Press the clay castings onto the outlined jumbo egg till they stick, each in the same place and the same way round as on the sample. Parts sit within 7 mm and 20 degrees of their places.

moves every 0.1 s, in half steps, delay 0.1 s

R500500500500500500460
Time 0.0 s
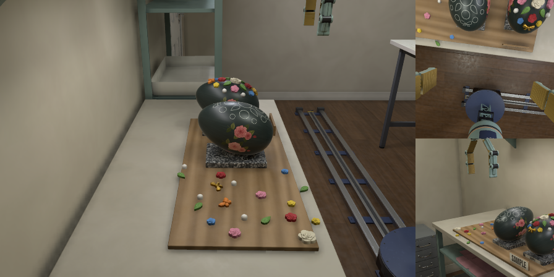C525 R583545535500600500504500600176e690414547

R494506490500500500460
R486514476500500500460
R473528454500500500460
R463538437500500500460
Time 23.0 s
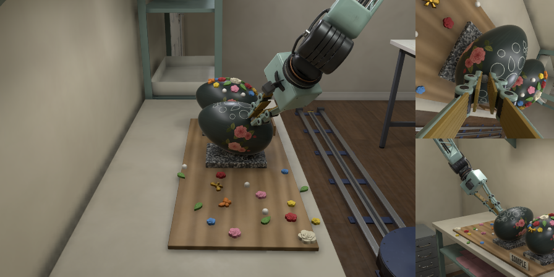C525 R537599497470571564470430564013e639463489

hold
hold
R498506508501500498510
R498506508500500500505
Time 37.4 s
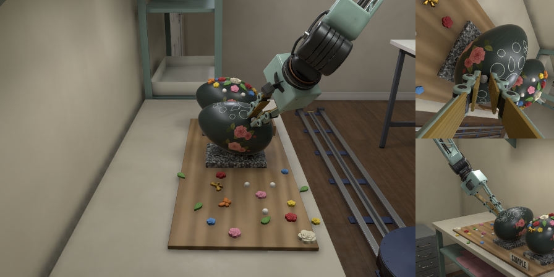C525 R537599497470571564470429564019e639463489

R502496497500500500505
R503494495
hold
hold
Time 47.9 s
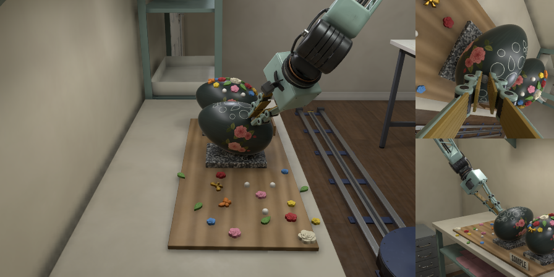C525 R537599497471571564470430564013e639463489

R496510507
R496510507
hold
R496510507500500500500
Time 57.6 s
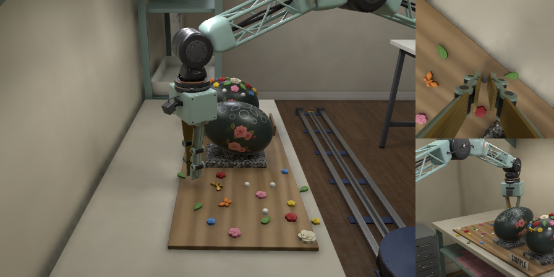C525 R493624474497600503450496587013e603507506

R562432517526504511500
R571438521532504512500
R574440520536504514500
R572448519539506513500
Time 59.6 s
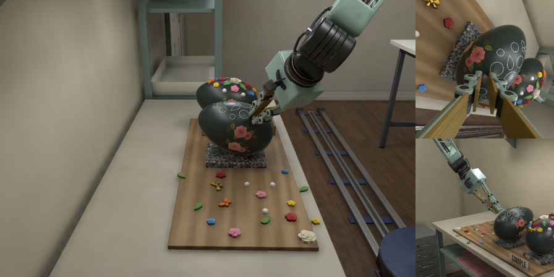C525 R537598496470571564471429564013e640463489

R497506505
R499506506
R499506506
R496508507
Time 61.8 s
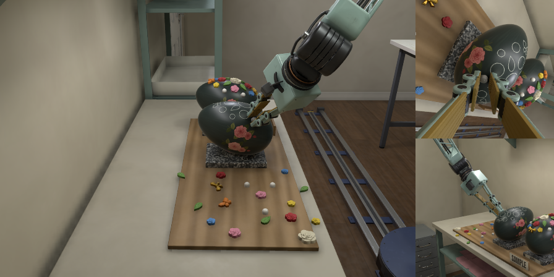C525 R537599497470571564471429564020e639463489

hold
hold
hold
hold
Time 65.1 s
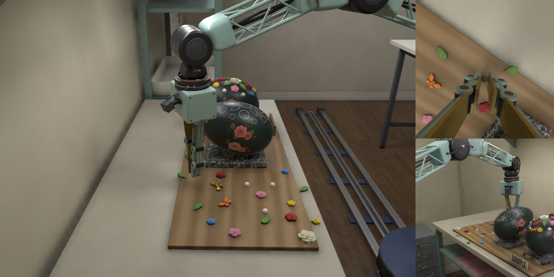C525 R490632473501600501458499591013e599518507

R497530501
R502512501499500502500
R500504500499500502513
hold
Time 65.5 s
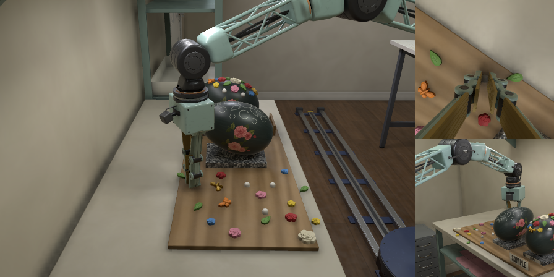C525 R490636473499600500458500591013e599518507

hold
hold
hold
hold
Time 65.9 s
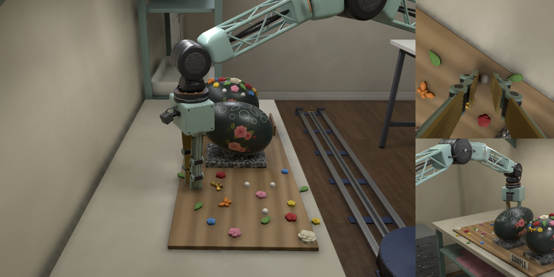C525 R490636473499600500458500591027e599518507

hold
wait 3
R500484500
R500468500500498500505
R500456500500488500500
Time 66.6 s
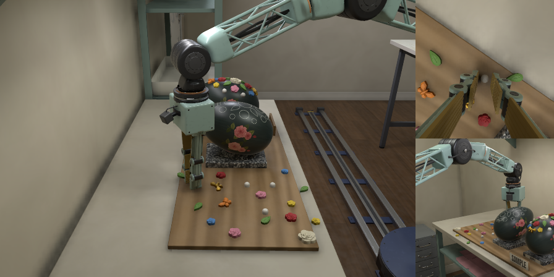C525 R490634473499600500458500591027e599517507

R500462500501480498500
R500484500501486498500
R500510500
R500516500
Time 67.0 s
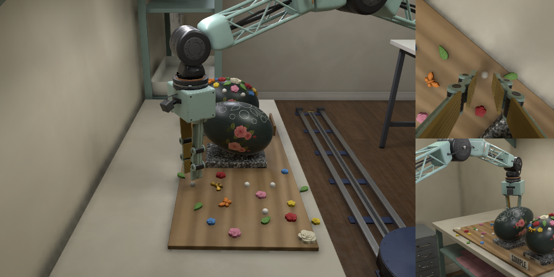C525 R490628473499600500449499586032e600516507

hold
R500498500
hold
R500504500500500500494
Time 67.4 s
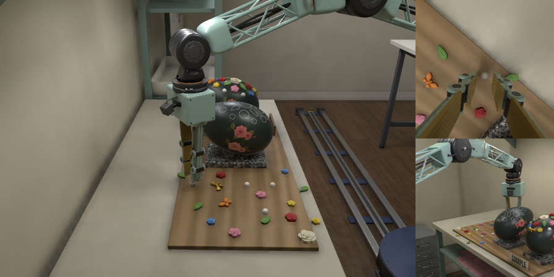C525 R490630473500600500449500586032e599516507

R500512500
R500520500
R500524500
R500522500
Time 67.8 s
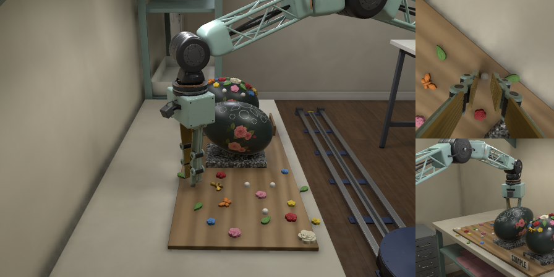C525 R490633473500600500449500586026e599518507

R498516499
R498512499
hold
hold
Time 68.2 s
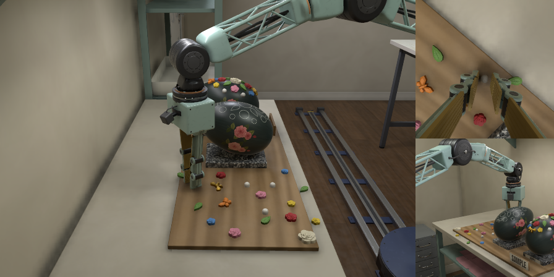C525 R490636473500600500449500586026e598520507

hold
R500500500500500500485
hold
hold
hold
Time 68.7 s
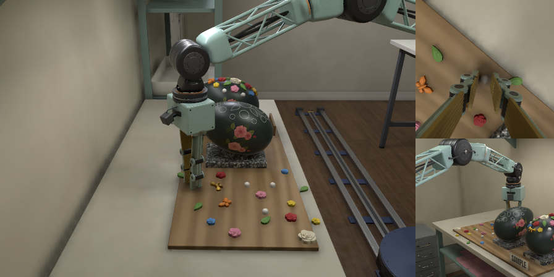C525 R490636473500600500449500586020e598520507

hold
R500500500500500500495
R500496500
R500482500
R504462500
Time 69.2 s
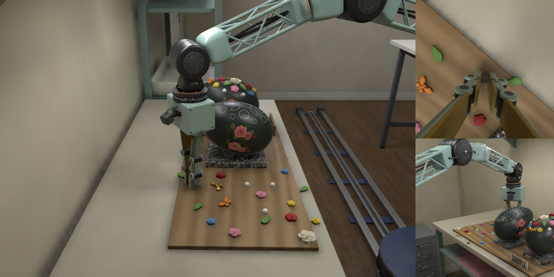C525 R490635473500600500449500586013e599519507

R516440505505500503500
R530424508511502504500
R550422513520502509500
R563432518526504511500
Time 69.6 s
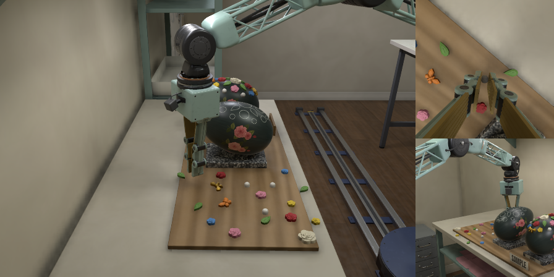C525 R494622474496600505450494587013e606500505

R572438519532504512500
R572442519536504514500
R572446519539506513500
R571448521539506516500
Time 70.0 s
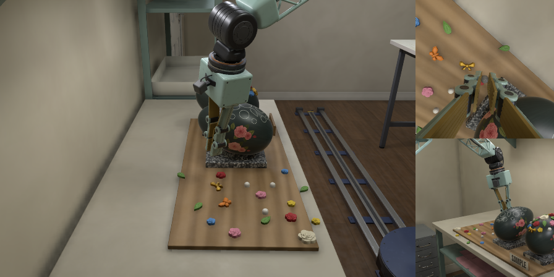C525 R509610478485596525455471584013e622478498

R572452523539506516500
R575452525538506515500
R576454528536506514500
R578458534534508513500
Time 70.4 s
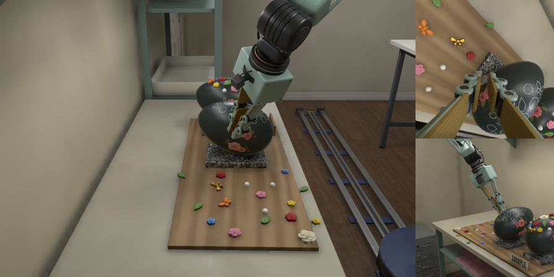C525 R525599483474584548463445575013e636465490

R566470541529506510500
R548486544521506508500
R525504537512504503500
R505512526507504500500
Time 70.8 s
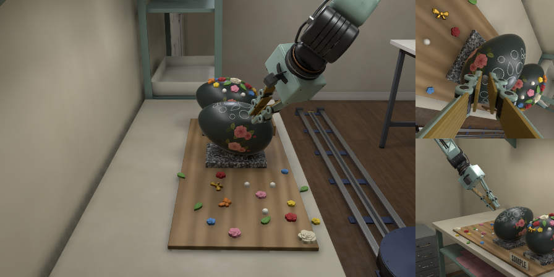C525 R538594492469572562470431565013e643460488

R496512514
hold
R500502500
hold
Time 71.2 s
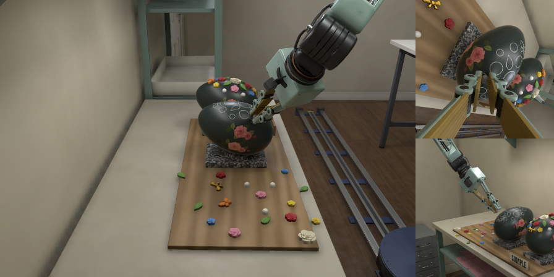C525 R538596494471571564470429564013e641462488

hold
R498504503
R495510509
R494512510
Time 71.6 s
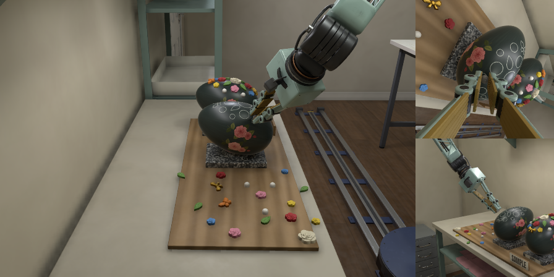C525 R537597495470571564470429564013e640462488

R495510509
R498506508
R499506506
R497506505
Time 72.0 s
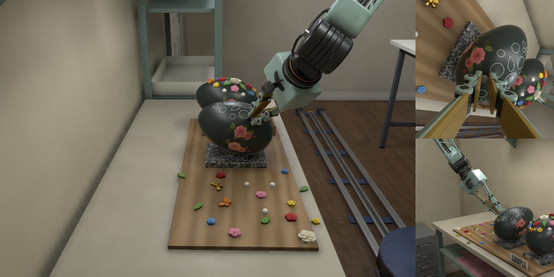C525 R537599497470571564470429564013e639463489

R496508507
R495510509
hold
hold
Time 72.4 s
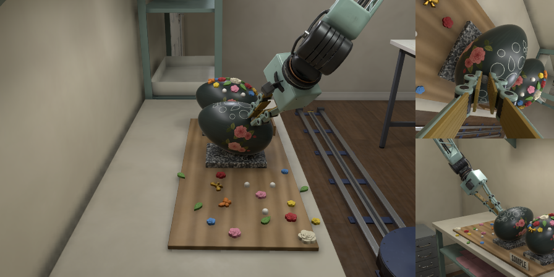C525 R537599497470571564470429564014e639463489

hold
hold
R496508507500500500510
R496508507500500500505
hold
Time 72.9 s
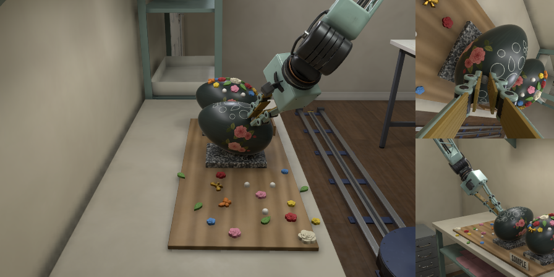C525 R536600497470571564470429564023e639463489

hold
hold
hold
hold
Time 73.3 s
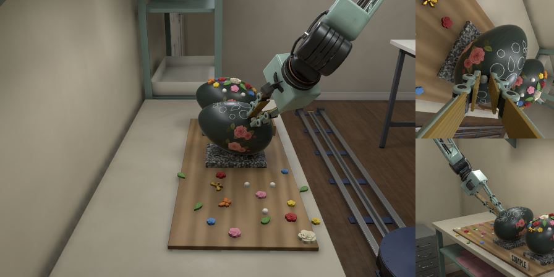C525 R536599497470570564471429564019e639463489

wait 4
R499502502
R502498497498500499505
R503496495
R502494497
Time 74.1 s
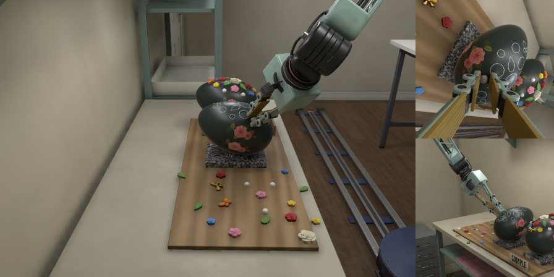C525 R537599497470571564470429564023e639463489

hold
hold
hold
hold
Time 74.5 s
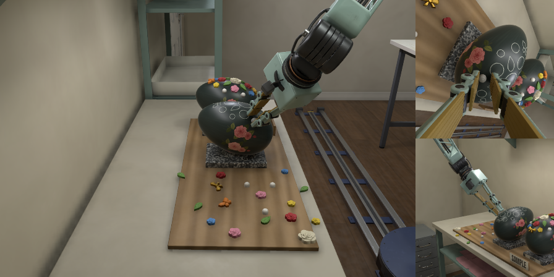C525 R537599497470571564470429564024e639463489

hold
hold
R500500500500500500487
hold
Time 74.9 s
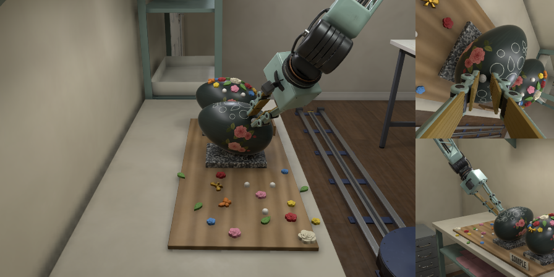C525 R537599497470571564470430564024e639463489

hold
hold
hold
R500500500500500500496
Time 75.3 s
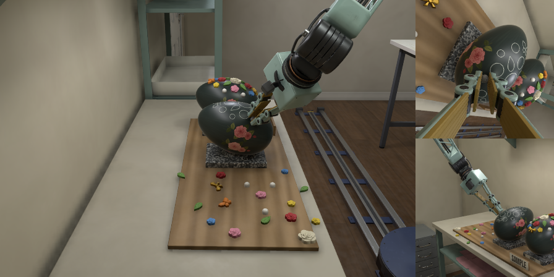C525 R537599497470571564470430564013e639463489

hold
R500500500500500500496
R500500500500500500505
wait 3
R502496497
R508484486
R506474469498500499500
R489478452493500496500
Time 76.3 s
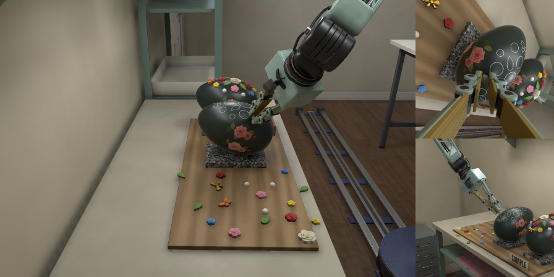C525 R538595493470571563470430565013e641461488

R462496446486500492500
R433524452477500489500
R416544461469500486500
R411556469464498486500
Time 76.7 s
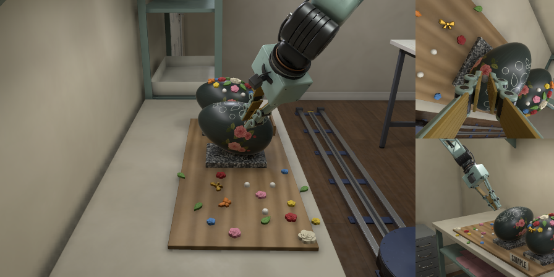C525 R524600482480584551465446576013e633470489

R416554474461498487500
R418552478460498489500
R419556480459498488500
R421562481459498488500
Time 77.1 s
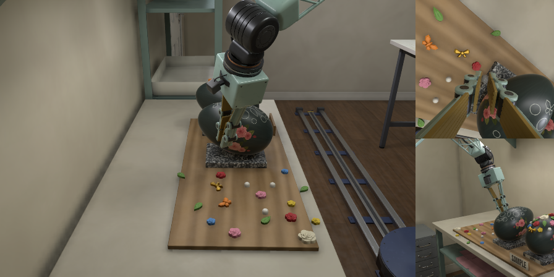C525 R509610478489595530460468586013e618485497

R421566481460498489500
R427570483464498491500
R435574485470500492500
R452572491477500496500
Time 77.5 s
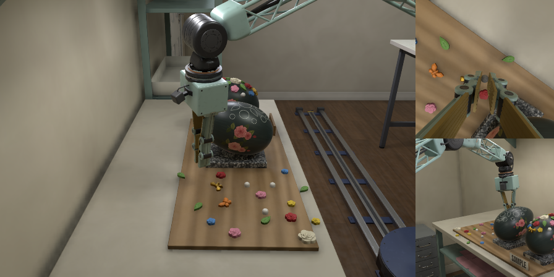C525 R494624474499600507458493591013e603509505

R471570495485500498500
R487554499
R494538499
R500518500
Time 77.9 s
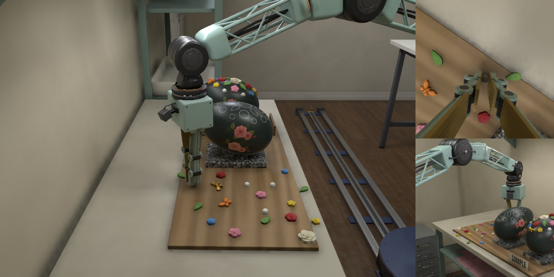C525 R490636473500600500458500591013e598520507

R500506500499500502513
hold
hold
hold
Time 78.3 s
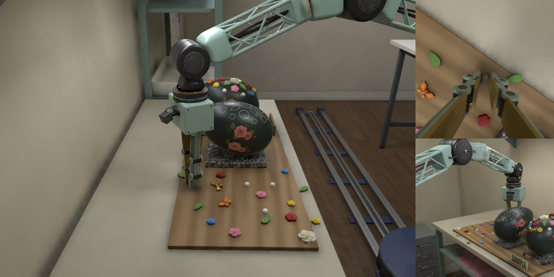C525 R490636473500600500458500591026e598519507

hold
hold
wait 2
R500484500
R500468500500498500505
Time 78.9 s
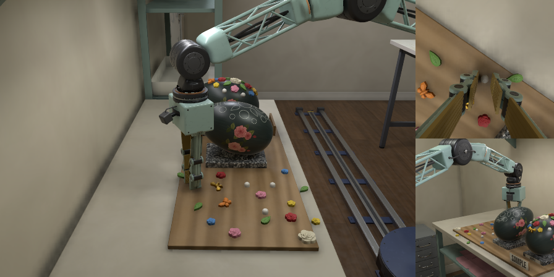C525 R490635473500600500458500591026e599519507

R502456501500488500500
R500462500500480500500
R500484500500486500500
R500508500
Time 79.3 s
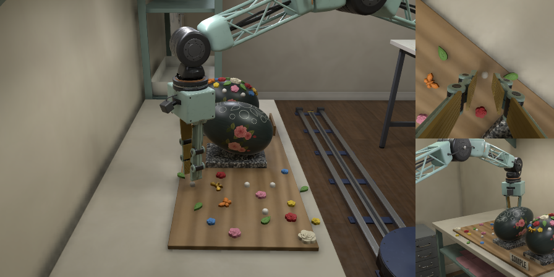C525 R490628473499600500449500586032e600515508

R500516500
hold
hold
hold
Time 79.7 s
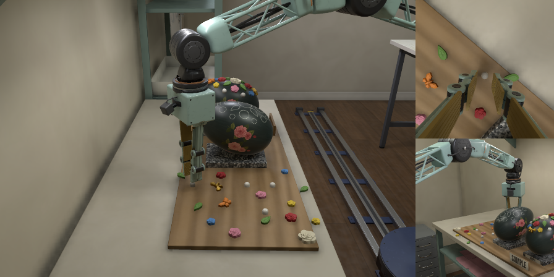C525 R490630473499600500449500586032e599516508

R500514500500500500494
R500524500
R498528499
R498520499
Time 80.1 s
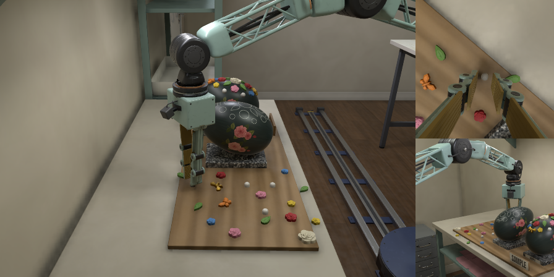C525 R490634473500600500449500586026e599518507

R498514499500500500500
R500510500
R500506500
R502502501500500500485
